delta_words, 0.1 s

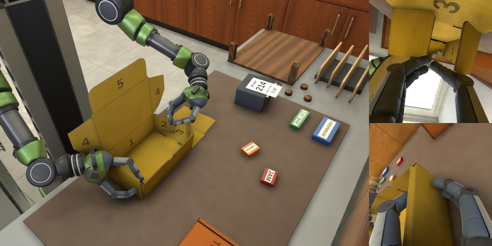R -137 678 472, 86 47 -19, -47 60 -65, 23, tips 0 -22 144, 12 12 144, -12 25 145. L -33 640 691, -59 26 -76, 80 16 -57, 0, tips 0 8 144, 12 -7 145, -12 -11 147. Base. Camera 733, 0 68 73, 100 0 0

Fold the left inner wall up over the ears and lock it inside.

R right 3 down 11 away 2 tipaway 2 tipright 2 close 15t500520492i500499500m500479495 L left 5 down 10 near 2 cw 1 tipleft 1 open 6t500503501i500496502m500500500
